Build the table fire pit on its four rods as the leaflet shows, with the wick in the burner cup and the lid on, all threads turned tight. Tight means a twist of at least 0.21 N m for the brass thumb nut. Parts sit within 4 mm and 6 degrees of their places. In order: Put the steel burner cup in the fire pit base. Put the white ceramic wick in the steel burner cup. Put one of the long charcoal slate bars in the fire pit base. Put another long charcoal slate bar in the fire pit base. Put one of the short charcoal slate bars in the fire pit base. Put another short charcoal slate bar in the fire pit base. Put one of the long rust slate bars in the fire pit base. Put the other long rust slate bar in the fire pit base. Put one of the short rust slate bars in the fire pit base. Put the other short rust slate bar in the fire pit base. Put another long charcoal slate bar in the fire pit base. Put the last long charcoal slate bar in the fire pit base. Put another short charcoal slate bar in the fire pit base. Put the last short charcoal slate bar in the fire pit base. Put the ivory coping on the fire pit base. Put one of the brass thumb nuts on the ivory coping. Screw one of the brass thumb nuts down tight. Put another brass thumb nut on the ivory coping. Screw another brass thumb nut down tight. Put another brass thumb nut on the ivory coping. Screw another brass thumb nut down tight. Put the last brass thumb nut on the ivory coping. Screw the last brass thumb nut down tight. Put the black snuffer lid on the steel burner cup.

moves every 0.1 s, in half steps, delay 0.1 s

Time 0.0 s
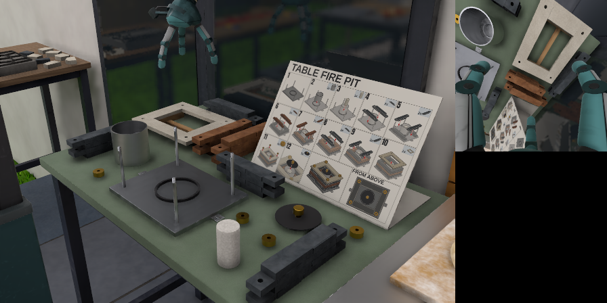C526 R473587583500600500573500568148t500416653i573542653m427542653e463508537

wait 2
R499504504503496500500
R495510512507488498500
R493518520511480499500
R488522527515472497500
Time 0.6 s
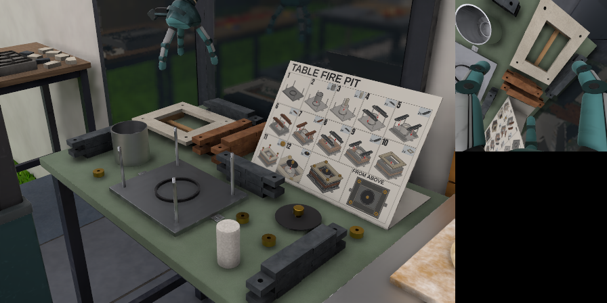C526 R473588585501600503569497572148t500416653i573542653m427542653e462509537

R483530533518464497500e479542497
R479530537521456497500e474556494
R472538536522448495500e470568493
R466536537525442495500
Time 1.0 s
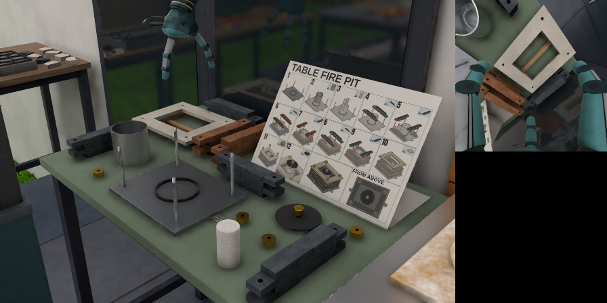C526 R469594592499599517547485587148t500416653i573542653m427542653e458518537

R457538532524436494500
R451536524522430493500
R446536514521424491500
R443536502518422491500
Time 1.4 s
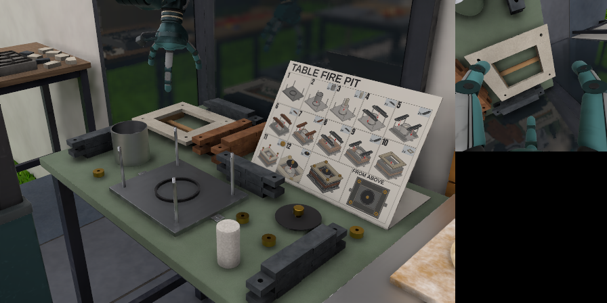C526 R461601598493595530508471595148t500416653i573542653m427542653e451532534

R442532490515420489500
R444530476510420485500
R447528463506420484500
R452524451501422483500
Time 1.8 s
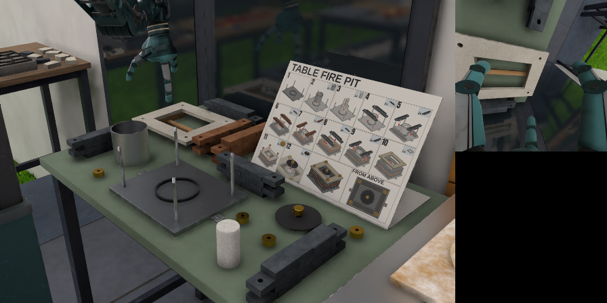C526 R449608597483593533454463581148t500416653i573542653m427542653e442548527

R460520442500424482500
R466516435496428480500
R477510431493434478500
R486504430491440477500
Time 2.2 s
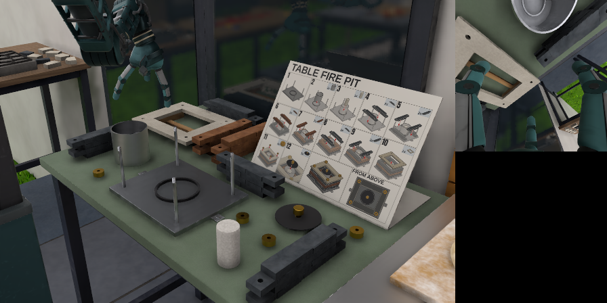C526 R441612585480596522414472544148t500416653i573542653m427542653e434562515

R493502431490446478500
R495498435490454481500
R501496440489462482500
R504494449490468484500
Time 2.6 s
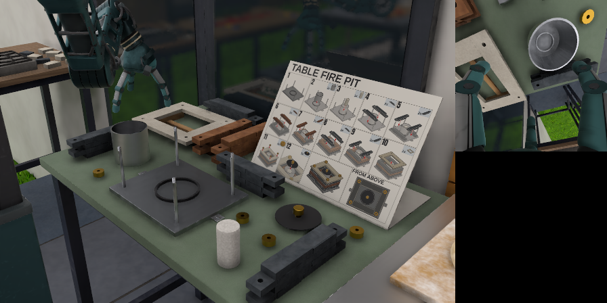C526 R439612569491599508401490505148t500416653i573542653m427542653e430570503

R505494457490474487500
R504496467493480489500
R504498480495488493500
R502498491497494497500
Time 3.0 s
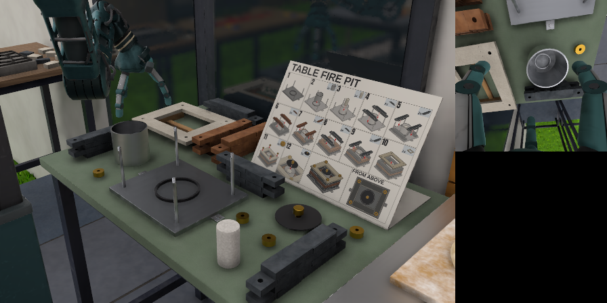C526 R440611560499600502401499488148t500416653i573542653m427542653e428574496

R500498497498498499500
hold
R500500500
hold
R492506488500486500500t500505500i496498500m504498500
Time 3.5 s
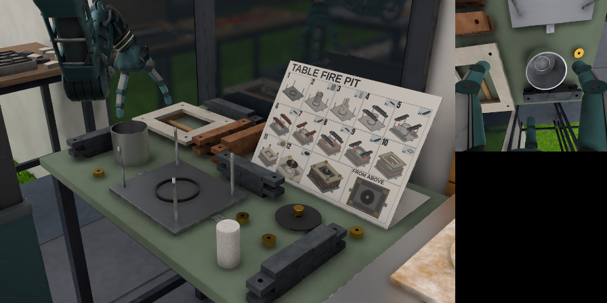C526 R440611560500600500401500486148t500416653i573542653m427542653e428575495

R475516465500458500500t500511500i491495500m509495500
R466530453499446502500t500511500i490494500m510494500
R472540465499456502500t500509500i492495500m508495500
R483538483500476500500t500504502i492495502m508495502
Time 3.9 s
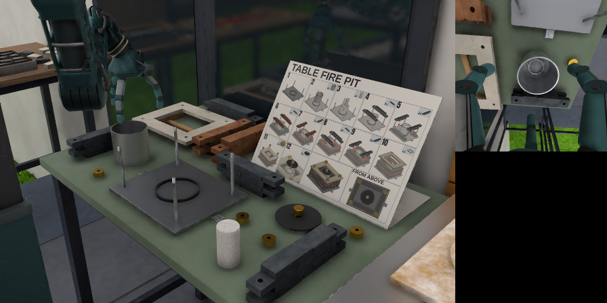C526 R437613555500600500405500468136t500424653i566538653m434538653e428578486

R493522496500490500500t500495500i500500499m500500499
R499508502t500499499i500500499m500500499
Rt500502499
Rt500505500i496497501m504497501
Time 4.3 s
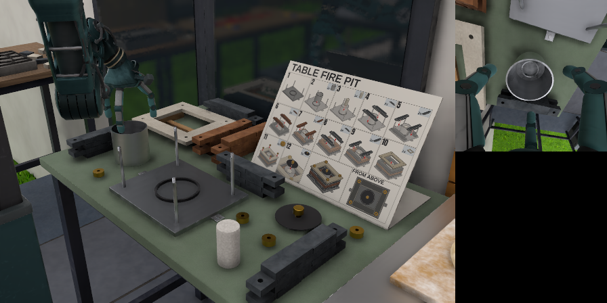C526 R434619552500600500412500453125t500426653i560535653m440535653e428580481

R500508500t500502500i499500500m501500500
R502526504
R502540504i502501499m498501499
R502544504
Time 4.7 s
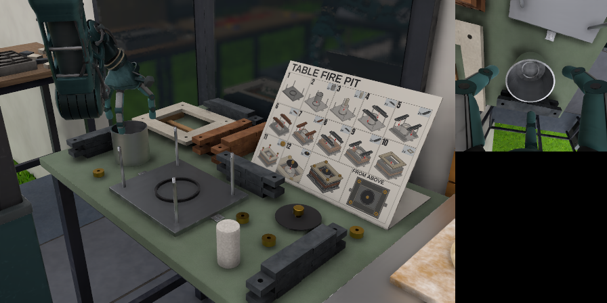C526 R434622552500600500412500453120t500430653i559534653m441534653e428580481

R502540501503500500500t500504500i496498500m504498500
R500534500t500510500i491495500m509495500
R500524497t500512499i489494500m511494500
Rt500509500i489494500m511494500
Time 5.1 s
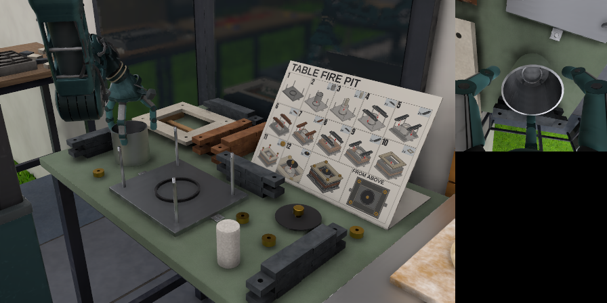C526 R434630553500600500412500453113t500435653i556532652m444532652e428580480

Rt500505500i489494500m511494500
Rt500504500i499500500m506497500
Rt500498500i499500500m501500500
R502500501t500504500i486492499m513492499
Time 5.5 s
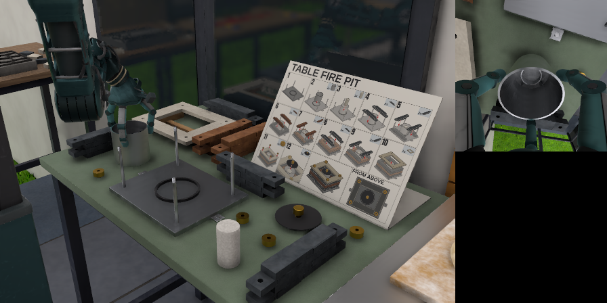C526 R434632553500600501412500453096t500443652i549528652m452528652e428580479

Rt500516499i471483495m527485495
Rt500526496i461478489m538478489
R500500500
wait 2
R500480500
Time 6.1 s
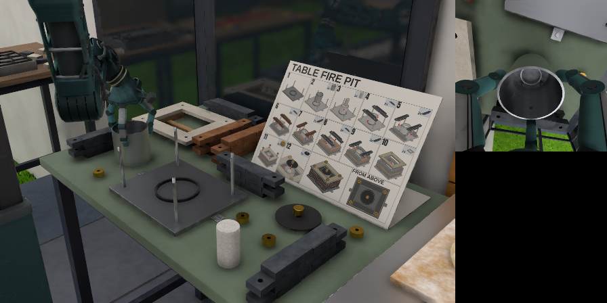C526 R434632553500600501412500453092t500444652i547527652m454526652e428580479

R498458499
R497428497500498500500
R494406492500496500500
R487398481500488500500
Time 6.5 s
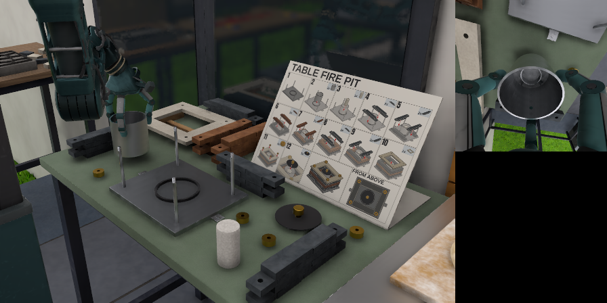C526 R434622552500600500412500453092t500445652i547527652m454526652e428580480

R478402468500482500500
R468414452500472500500
R460426439500464500500
R457444427498458499500
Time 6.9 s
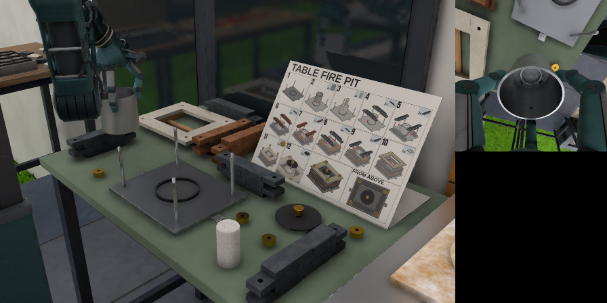C526 R429603545500600501420501440092t500445652i547527652m454526652e427580480

R460460421498456499500
R467476425497458500500
R474488435499464502500
R483494452499472502500
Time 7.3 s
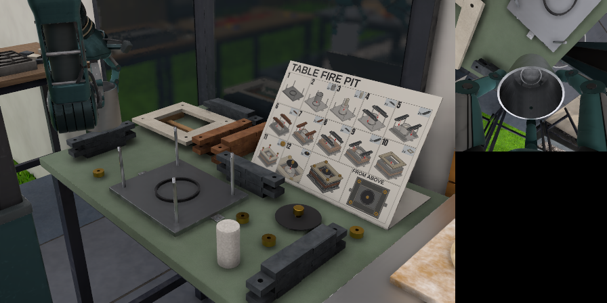C526 R421595530500600500442501419092t500445652i547527652m454526652e427582470

R489498464500480500500
R494498482500490500500
R497498495
R500498500499500502500
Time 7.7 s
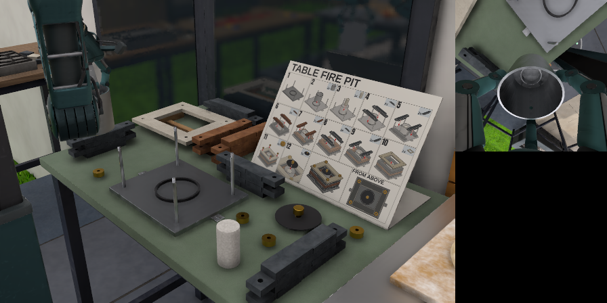C526 R419595523500600501452501412092t500445652i547527652m454526652e429583463

R500498500
hold
hold
B500500494
B500500483
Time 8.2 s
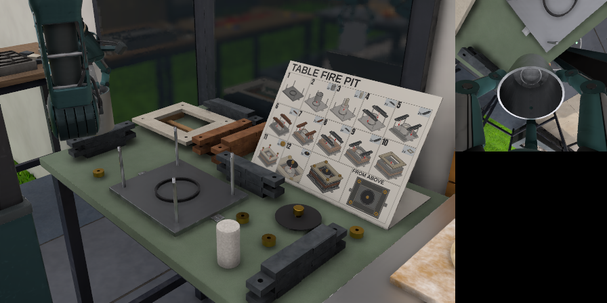C526 R419595523500600500452500412092t500445652i547527652m454526652e429583464

B500500469
B500500457
B500500446
R503498500 B500500437
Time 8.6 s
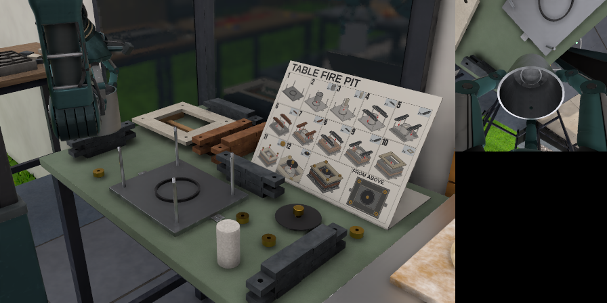C526 R425595523500600500446500416092t500445652i547527652m454526652e431583463

B501500430
B501500424
B500500420
B500500418
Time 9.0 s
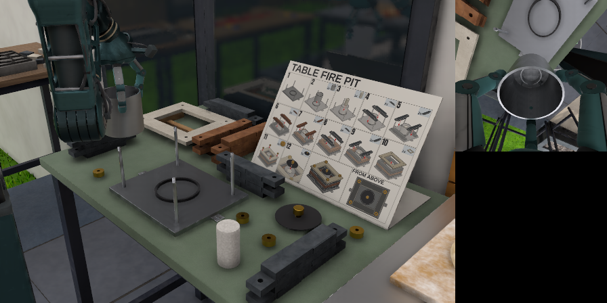C526 R440595520500600500430500428092t500445652i547527652m454526652e434583460

B500500419
R499496497 B501500422
B500500426
B500500433
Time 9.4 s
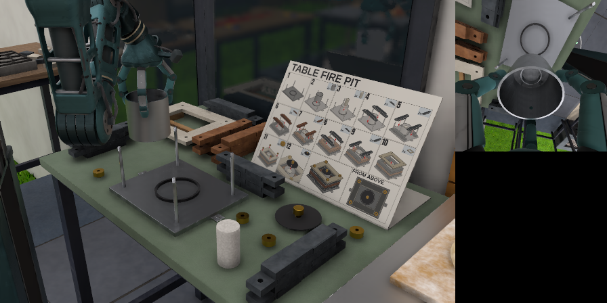C526 R457595513500600500416500446092t500445652i547527652m454526652e437583455

B500500441
B501500451
B500500462
B500500475
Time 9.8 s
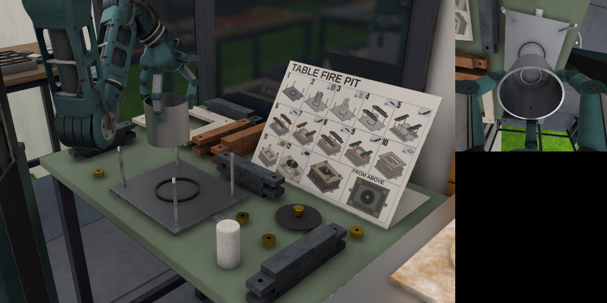C526 R469595505500600500408500462092t500445652i547527652m454526652e439583452

B500500488
R498498502
R498498502
hold
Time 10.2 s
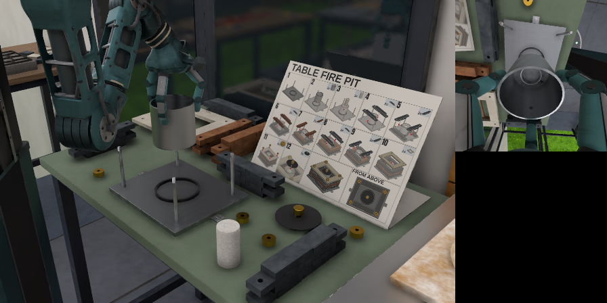C526 R471595502500600500406500467092t500445652i547527652m454526652e439583451

hold
hold
R498502500502520498500
R494512502504540498500
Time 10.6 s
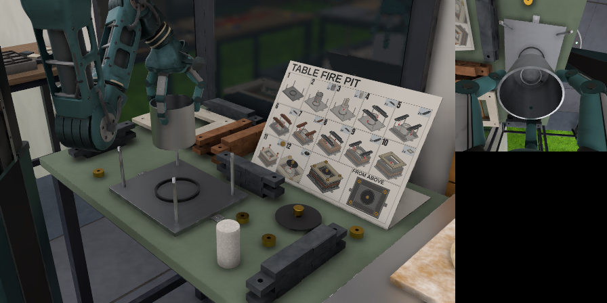C526 R471595502500600501405500467092t500445652i547527652m454526652e439583451

R494542502504550500500
R498570502500550500500
R500584500498538502500
R500580500498522502500
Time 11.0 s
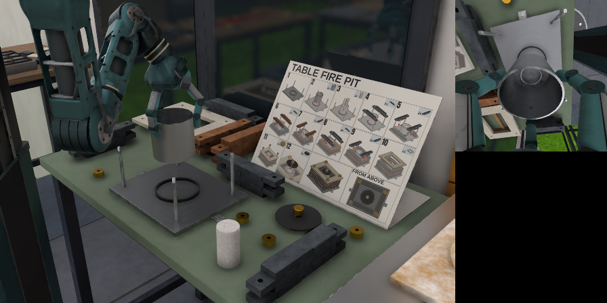C526 R470604503501600502400501497092t500445652i547527652m454526652e438583448

R500564500498510502500
R500546500
R500524500
hold
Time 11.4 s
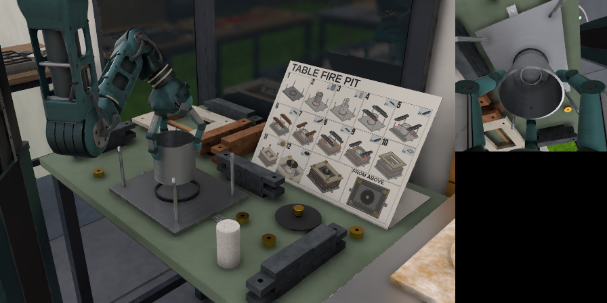C526 R471619503500600500400500508092t500445652i547527652m454526652e437583444

hold
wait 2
R500508498
R502520496498502500500
R504526496
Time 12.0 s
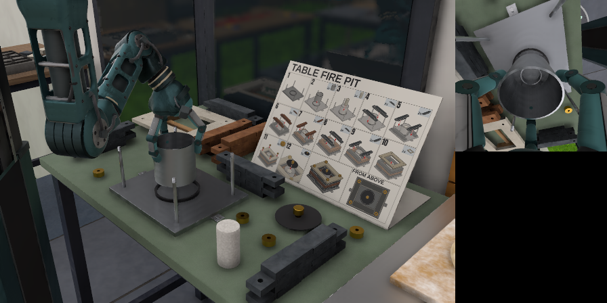C526 R471620503500600501400500508092t500445652i547527652m454526652e437583443

R502524498
R500520498
R500518500
R500514500
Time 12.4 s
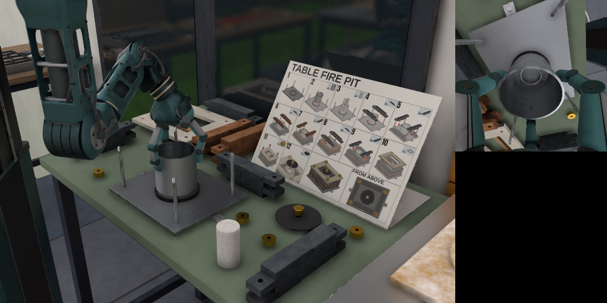C526 R471626502500600500400500509092t500445652i547527652m454526652e436583442

R500512500
R500506500
hold
hold
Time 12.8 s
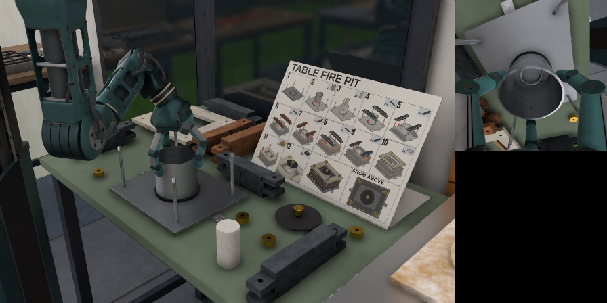C526 R471628502500600500400500509092t500445652i547527652m454526652e436583442

R500500500t500512499i481488497m519489497
Rt500501500i500500501m500500501
Rt500499500i501500500m499500500
Rt500499500i501501500m499501500
Rt500498500i501501500m499501500
Rt500498500i501501500m498501500
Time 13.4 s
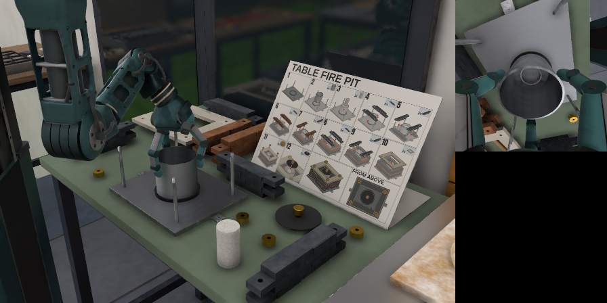C526 R471628502500600500400500509098t500442652i550529653m452528653e436583441

Rt500492500i507504500m492505500
Rt500494500i506503500
R500498500
R500486500
R500466500
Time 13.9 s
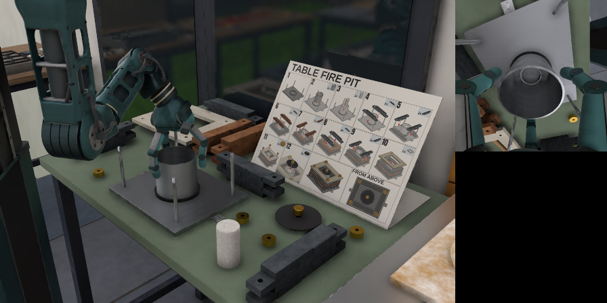C526 R471628502500600500400500509112t500435652i555532653m445532653e436583442

R504442494500502498500
R508422484500508498500t500503500
R517428458500520500500t500510500i496497500m505497500
R528450425502534500500t500515500i491495500m509495500
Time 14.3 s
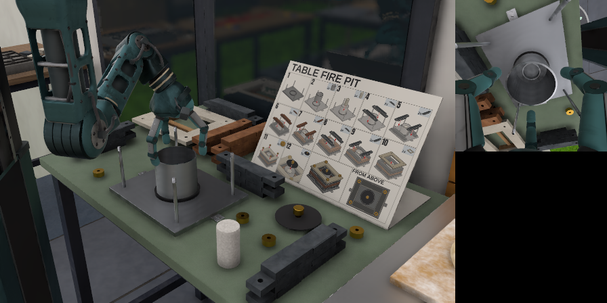C526 R472620502501600500400501510112t500435652i556532653m444532653e437583443

R534474403502544498500t500510500i491495500m510494500
R532488395502550496500i490494500m510494500
R532496393502556496500t500501500i490494500m510494500
R534500393502562496500t500502500i490494500m510494500
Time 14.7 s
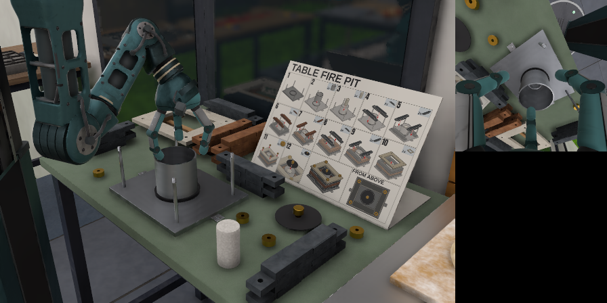C526 R478610484502600502408501539088t500449652i546527653m454526653e433582437

R542500399500564496500t500507500i491495500m509495500
R552500405500564498500t500511500i495497500m505497500
R562504411498562498500t500501500i498499499m502499499
R566508412498558500500t500510498i486492496m514492496
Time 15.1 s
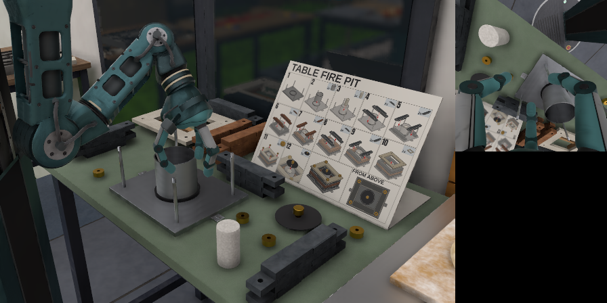C526 R485610465504600502429501571070t500453653i536521653m464521653e427582436

R564516412498554502500t500503500i499499500m501499500
R560524413498548506500t500508499i493496499m507496499
R546536427498536506500t500499501i505503502m494503502
R531544451498524504500
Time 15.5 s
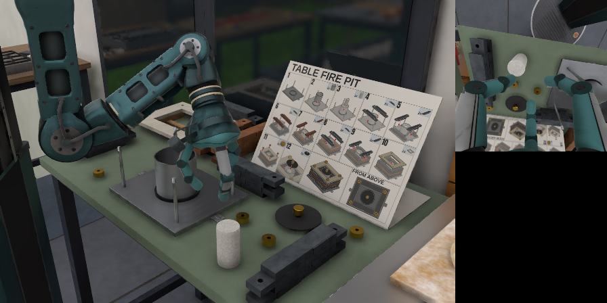C526 R498613444502600501467500594055t500462652i530517652m470517652e433583444

R515536476498512502500i505503501m495503501
R506516492
hold
hold
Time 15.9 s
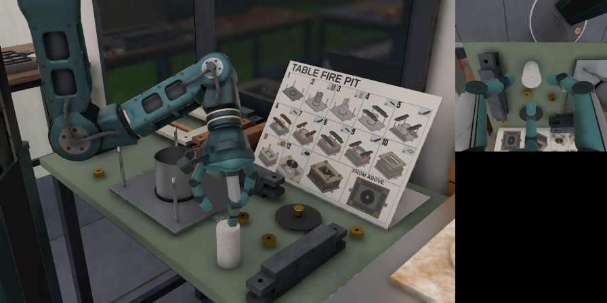C526 R502619437500600501478499597061t500461653i534519653m466519653e437583445

R500518502
R500536502
R500540502498498500500
R500534500t500503500i497498500m503498500
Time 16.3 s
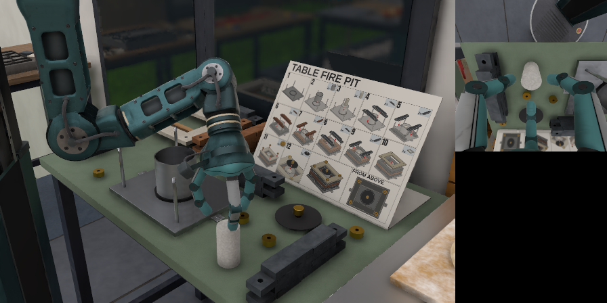C526 R502622438500600500478500597062t500461653i534520653m466520653e436583445

R500528500500500500500t500509500i492496500m508496500
R500524500t500512500i489494500m511494500
R500514500t500512500i489494500m511494500
Rt500509500
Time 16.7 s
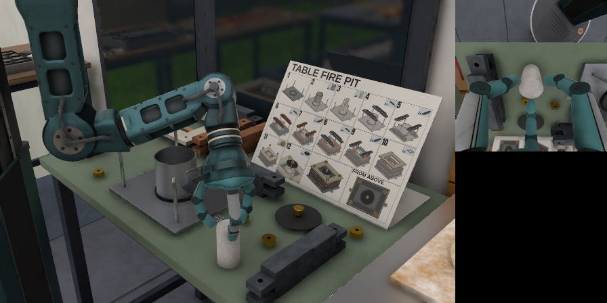C526 R502629438500600500477500597047t500469653i528516653m472516653e434583445

Rt500503499i495497498m505497498
Rt500507496i490494495m510494495
Rt500510495i486492493m514492493
hold
